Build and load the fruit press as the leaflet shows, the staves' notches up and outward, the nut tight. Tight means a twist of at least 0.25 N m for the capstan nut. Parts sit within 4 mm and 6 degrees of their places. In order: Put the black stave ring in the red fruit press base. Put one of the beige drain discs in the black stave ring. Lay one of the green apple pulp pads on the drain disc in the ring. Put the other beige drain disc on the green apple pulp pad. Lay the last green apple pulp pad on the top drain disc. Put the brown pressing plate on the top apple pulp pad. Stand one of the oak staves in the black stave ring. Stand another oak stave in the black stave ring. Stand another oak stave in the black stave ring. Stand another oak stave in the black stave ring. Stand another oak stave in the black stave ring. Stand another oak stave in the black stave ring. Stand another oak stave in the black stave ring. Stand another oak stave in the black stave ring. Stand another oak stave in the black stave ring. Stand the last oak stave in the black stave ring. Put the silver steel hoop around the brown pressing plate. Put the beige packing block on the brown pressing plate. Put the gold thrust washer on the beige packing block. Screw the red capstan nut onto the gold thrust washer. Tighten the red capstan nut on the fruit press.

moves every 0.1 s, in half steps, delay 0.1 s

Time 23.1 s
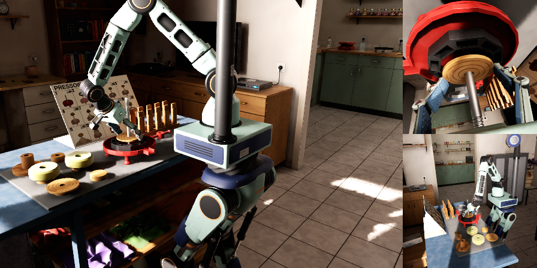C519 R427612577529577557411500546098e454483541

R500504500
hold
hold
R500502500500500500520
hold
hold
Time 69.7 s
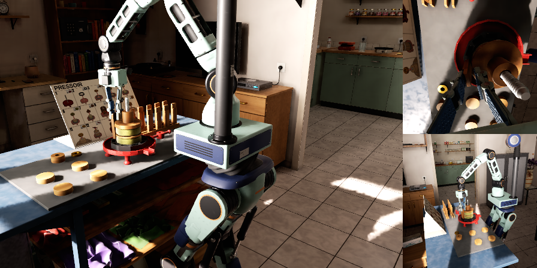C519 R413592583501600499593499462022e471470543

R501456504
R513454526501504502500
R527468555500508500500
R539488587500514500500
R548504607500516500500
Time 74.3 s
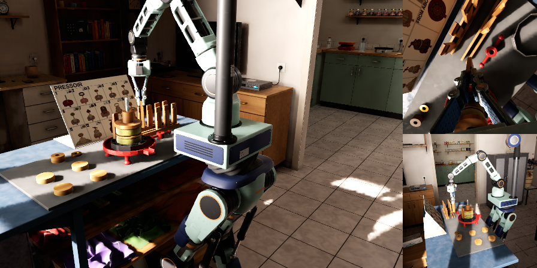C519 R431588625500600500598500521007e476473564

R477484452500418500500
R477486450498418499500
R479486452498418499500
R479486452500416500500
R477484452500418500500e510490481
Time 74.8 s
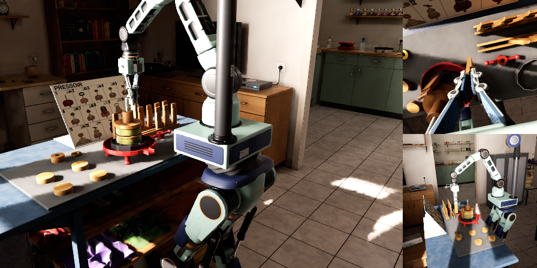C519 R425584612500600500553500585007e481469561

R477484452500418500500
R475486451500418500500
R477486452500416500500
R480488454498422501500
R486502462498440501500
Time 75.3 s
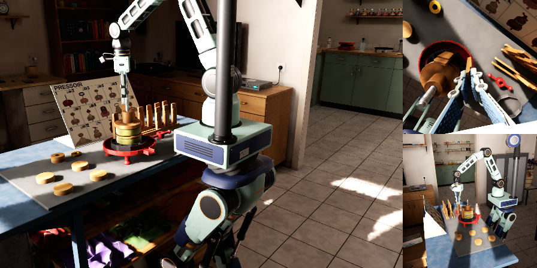C519 R419580598500600500478500597007e484467557

R493516473500460500500
R499524480500480500500
R504524484
R506514490
hold
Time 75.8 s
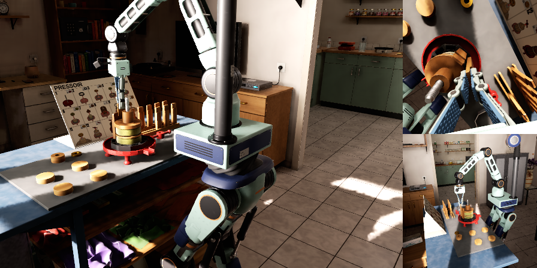C519 R418584591500600500447500585007e484467556

hold
hold
R504504501499500498500
R509510502
R506514500
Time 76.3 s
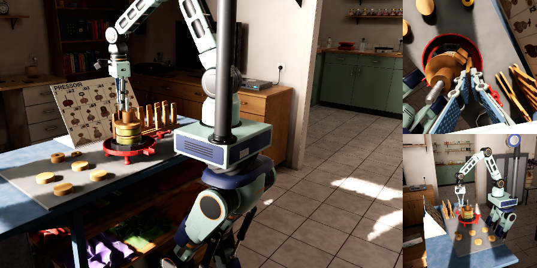C519 R418585591500600500447501585007e484467556

R502514499
R500516500
R500522500
R500524500
R499522498
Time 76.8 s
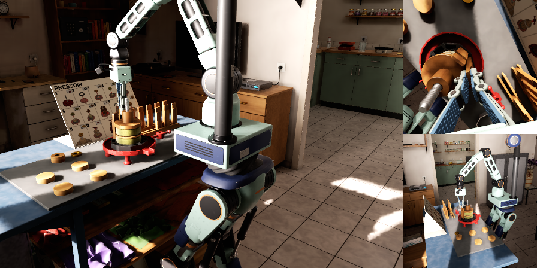C519 R419589591500600499447501585007e482468558

R500512500
R500504500
hold
hold
R500504500500500500515
hold
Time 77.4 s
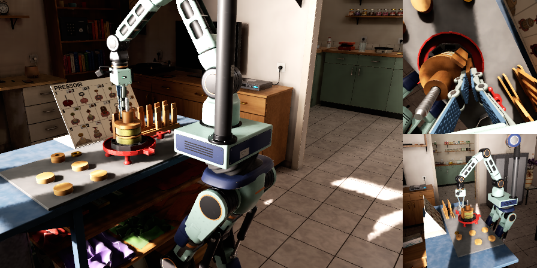C519 R419591591500600500447501585007e481468558

hold
hold
hold
hold
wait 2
R500478500
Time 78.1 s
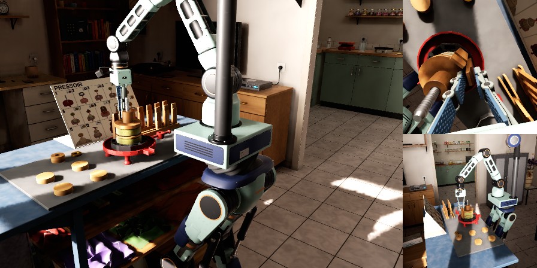C519 R419592591500600500447501585022e481469558

R501460502500498500500
R508454516500496500500
R518462539500494500500
R533480570500490500500
R544502592499486498500
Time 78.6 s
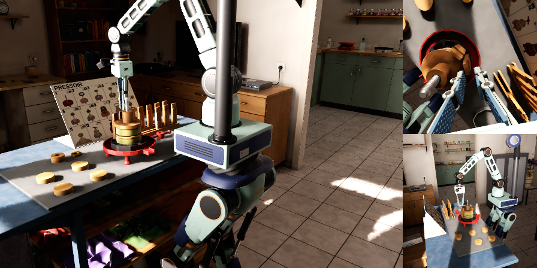C519 R421583595500600500445500583022e485466557

R547510603500484500500
R548510605500484500500
R550508605502486499500
R550510605502486499500
R550510605502484499500
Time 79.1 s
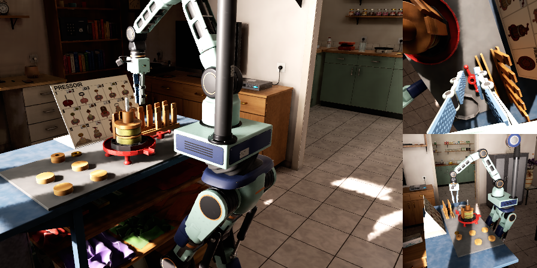C519 R433584622500600499434501575022e487470569

R549510603500484500500
R545508594502486501500
R541512585502488501500
R526522553502492499500
R510532524502496499500
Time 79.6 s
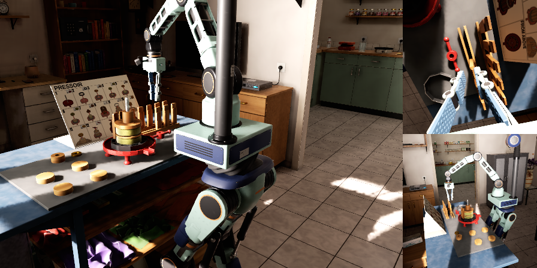C519 R446587648500600499424500565022e490477584

R499522504
hold
R500498500
hold
R500502500
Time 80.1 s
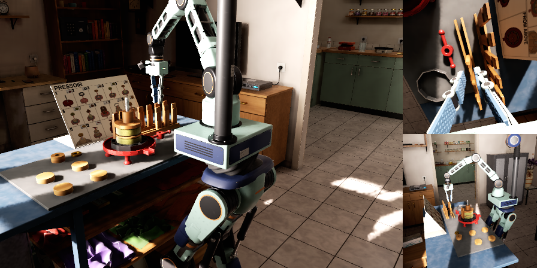C519 R447591651500600500423500563022e490479587

R499516498
R499532498500502500500
R498540501
R498538501
R500532500
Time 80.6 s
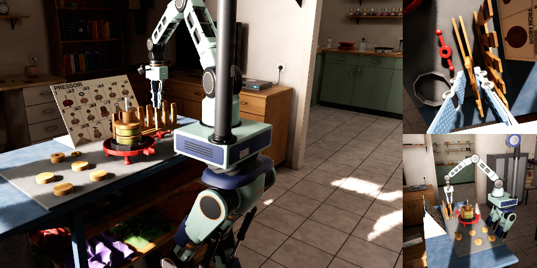C519 R447598651500600500423500564022e488481588

R500524500
R500514500
R500504500
hold
R500498500500500500478
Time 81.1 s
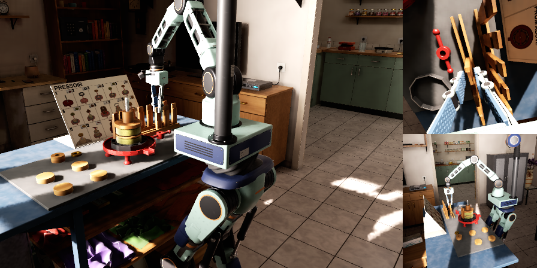C519 R447603651500600500423500564022e487483590

R500500500
hold
hold
hold
hold
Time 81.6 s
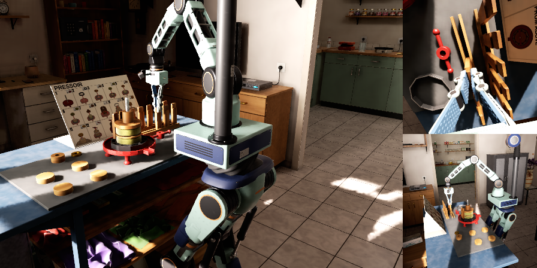C519 R447603651500600500423500564007e487483590

hold
hold
R500476500
R497452497500504500500
R483446475500520500500
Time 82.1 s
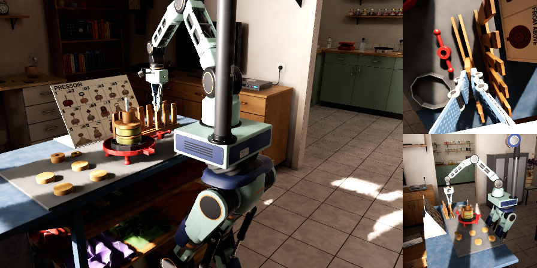C519 R447599651500600500423500564007e488483590

R464456449500538500500
R441466424500560500500
R428474405498576501500
R423480396498582501500e458480432
R424482398498582499500
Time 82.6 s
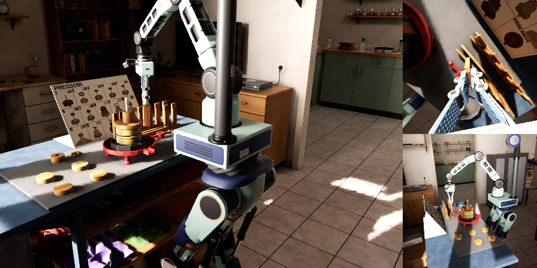C519 R433589633499600501465499594007e484475576

R424482400498582501500
R426482399498582501500
R425480395498584501500
R428482397500582500500
R434482395500582500500
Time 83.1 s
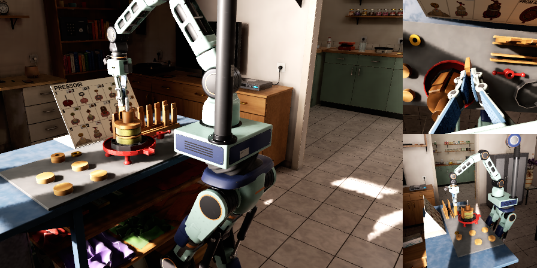C519 R413584604500600500542500591007e475472559

R443480393499584502500
R471480390499586502500
R504484398498582501500
R528498427498564501500
R537514459498542501500
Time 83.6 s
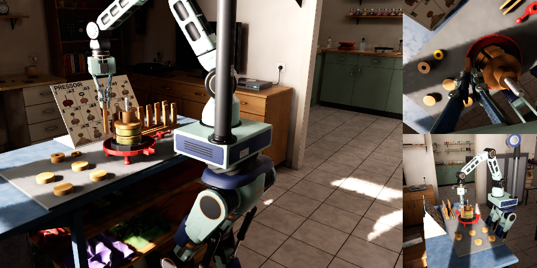C519 R405579576500600500593500537007e474468543

R533522485498520501500
R523522500499506498500
R511516503
hold
hold
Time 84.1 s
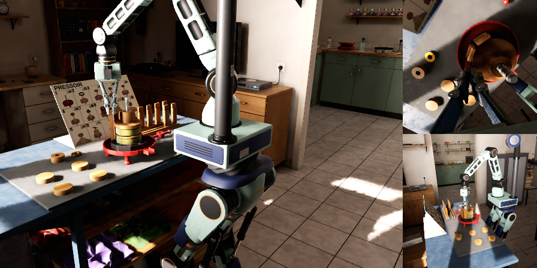C519 R412584573500600500597500523007e478466540

hold
R503506503
R503512505498500499500
R503518503
R500522500
R499526498
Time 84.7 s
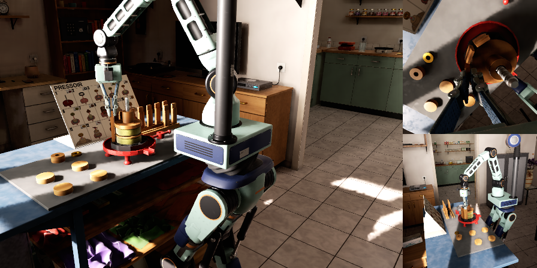C519 R412586574501600499597499523007e476467541

R499526498
R499516498
R499506498
hold
hold
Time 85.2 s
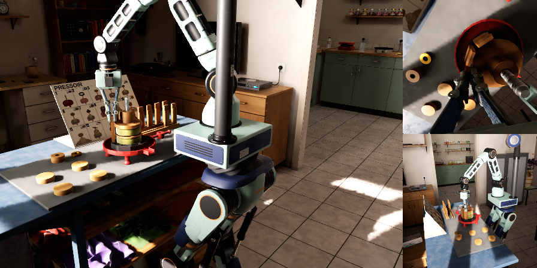C519 R412591573501600499597499523007e474469542

R500500500500498500515
hold
hold
hold
hold
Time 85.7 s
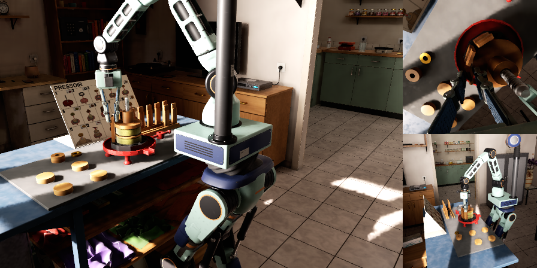C519 R412591573501600500597499524022e474468541

hold
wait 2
R500478500
R501458504500502500500
R507452525500508500500
R515466550500514500500
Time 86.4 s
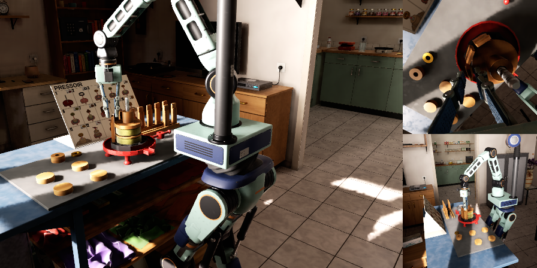C519 R412585574501600499597499523022e476467541

R522484583500522500500
R530498608500530500500
R535506617500532500500
R535508619500532500500
R538508614500532500500
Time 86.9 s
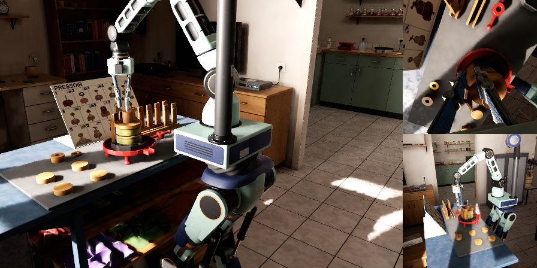C519 R420583600501600499600499499022e476468548

R544508615502534499500e482522542
R551506609502534501500e486520541
R556506605502532501500
R564506605502532499500
R567506600502532499500
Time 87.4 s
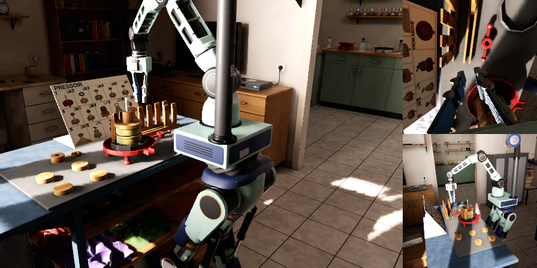C519 R433585631500600499595500467022e472474562

R570506595502534501500
R572506593502532499500
R571508591502530499500
R564510579502526499500
R540520552502518499500
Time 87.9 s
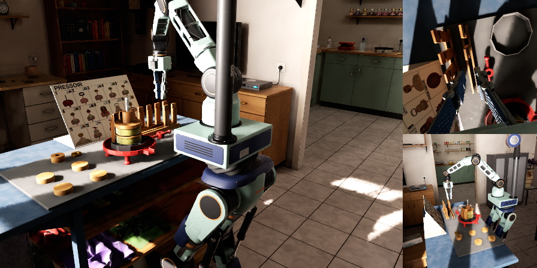C519 R453587657500600499580499440022e473482577

R519530524
R503524505
hold
hold
R500500500500502500500
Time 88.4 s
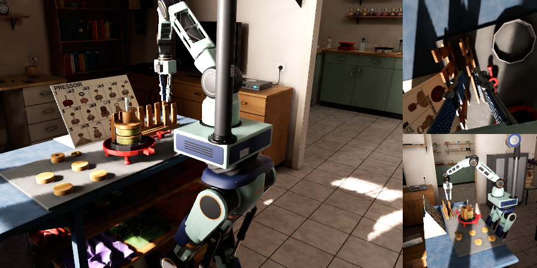C519 R457591661500600500577500436022e473486583

hold
hold
R498516499
R496534499
R496542501500498500500
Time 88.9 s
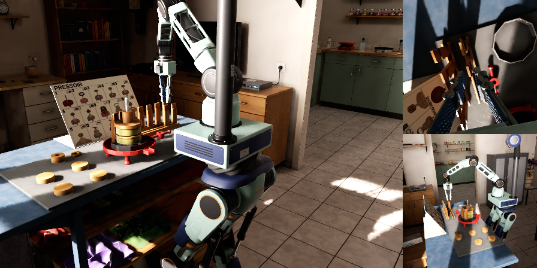C519 R456594661500600500576500435022e473486583

R498538501
R500532500
R500524500
R500514500
hold
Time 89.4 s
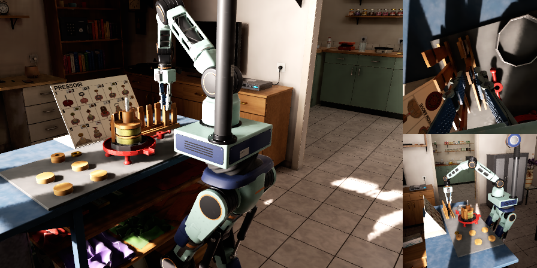C519 R456603661500600500577499436022e471490586

R500500500
R500500500500500500478
hold
hold
hold
hold
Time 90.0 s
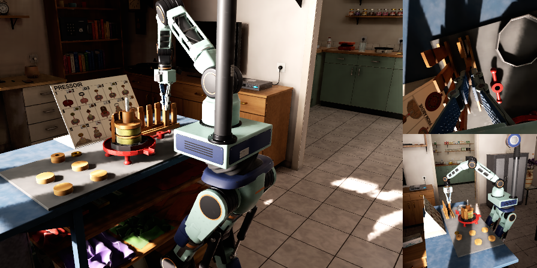C519 R456603661500600500577500436008e471490586

hold
hold
hold
hold
hold
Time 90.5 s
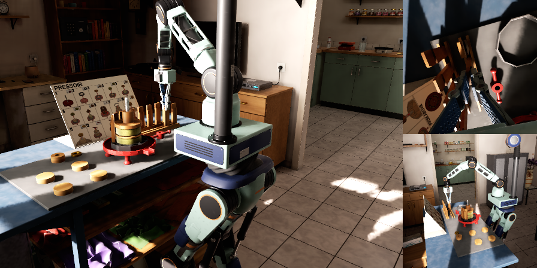C519 R456603661500600500577500436007e471490586

hold
hold
R500478500
R499456496500498500500
R493446479500482500500
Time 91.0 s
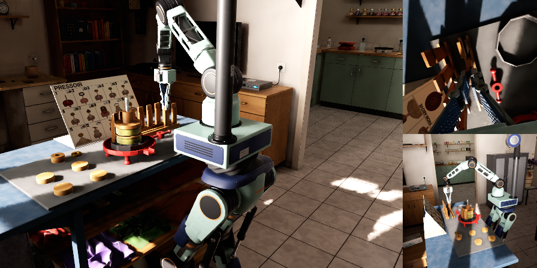C519 R456601662500600500577500436007e471489586

R483450459500462500500
R473464437500440500500
R467474422500424500500
R464480416499418498500
R463480414498416499500
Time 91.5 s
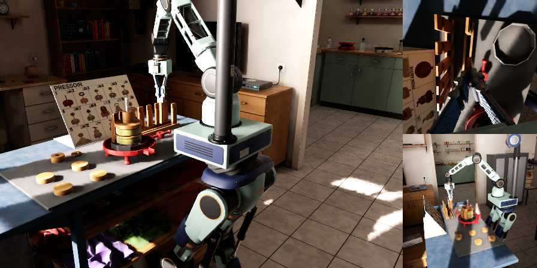C519 R451590648500600501597501474007e476478575

R463482414498418499500
R463482414498418499500
R465480414498418499500
R465480414500418500500
R463480414500418500500
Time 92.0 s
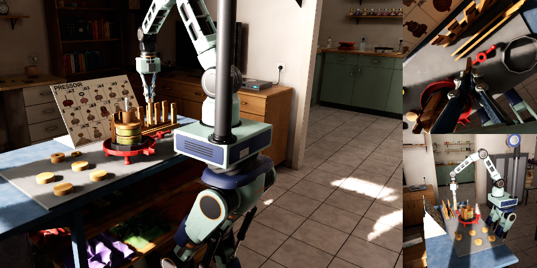C519 R441585625500600500586500551007e483469563

R463480414498418501500
R463482414498418499500
R466484418499422498500
R473500437500440500500
R483514457498462501500
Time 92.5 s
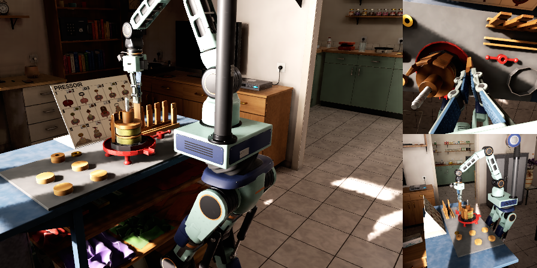C519 R431579602500600501525499597007e489464553

R491524471498482501500
R495524481498494501500
R499514490
hold
hold
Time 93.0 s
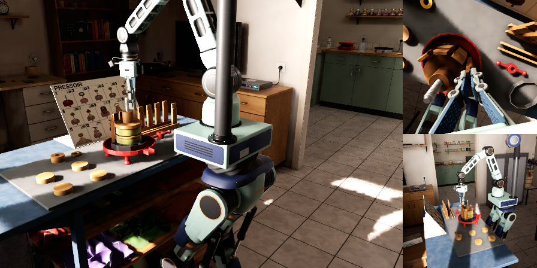C519 R428584594500600500507500600007e488464553

R499502496500502500500
R498508492
R500512494
R499514498
R500518500
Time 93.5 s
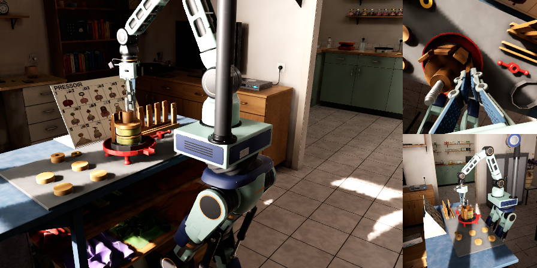C519 R428586593500600500508500600007e487464553

R500520500
R499522498
R499520498
R500512500
hold
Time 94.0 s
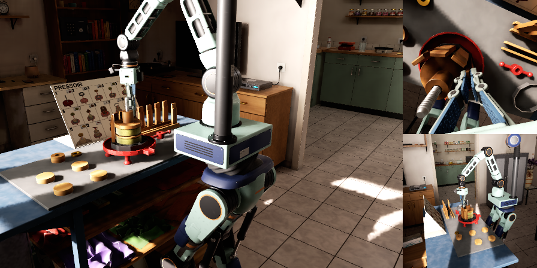C519 R428591593500600500508500600007e485465554

R500500500
hold
R500500500500500500515
hold
hold
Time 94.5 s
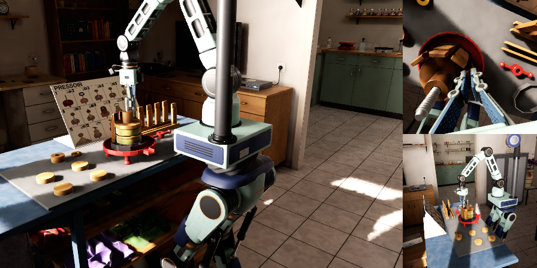C519 R428591593500600500508500600009e484466554

hold
hold
hold
R500478500
R501456504
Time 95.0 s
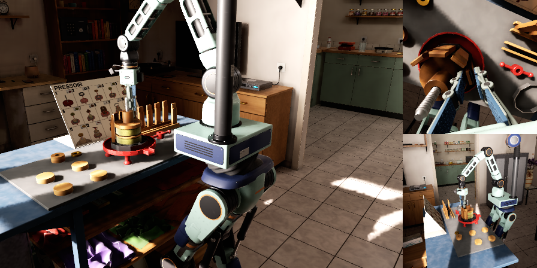C519 R428591593500600500508500600022e485466554

R510454524500492500500
R523466550499482498500
R536484582500474500500
R547500601500466500500e499510535
R554508612500462500500
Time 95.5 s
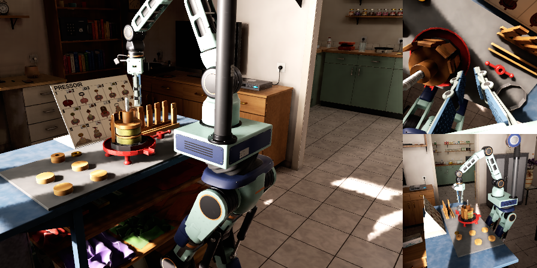C519 R434582606500600500492500600022e489464556

R552508613502462499500
R551508611502462499500
R551508611502460499500
R551508611502462499500
R551506611502462499500
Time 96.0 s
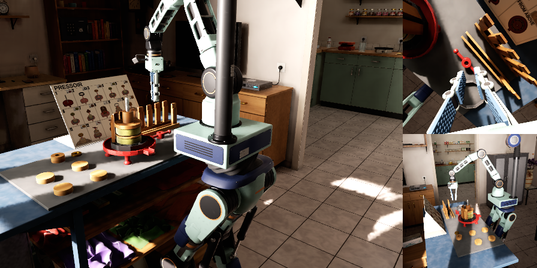C519 R448584637500600499456501590022e489470571

R551506609502462499500
R551508611502462499500
R550510607502464499500
R545510596502466499500
R528522561502478501500
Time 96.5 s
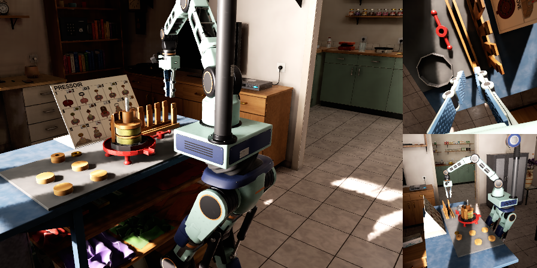C519 R462587666500600499428501569022e493481590

R511532526502492501500
R502522506502498499500
hold
R500500500
hold
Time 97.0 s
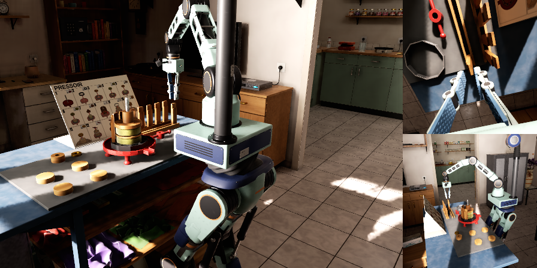C519 R465591672500600500423500564022e494487597

R498504501
R498516501
R496532501
R498540501
R498540501
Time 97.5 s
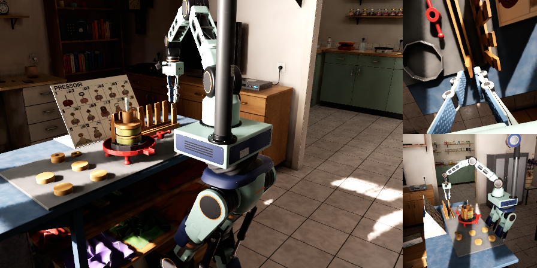C519 R465596672500600500423500564022e494488598

R500534500
R500524500
R500514500
hold
hold
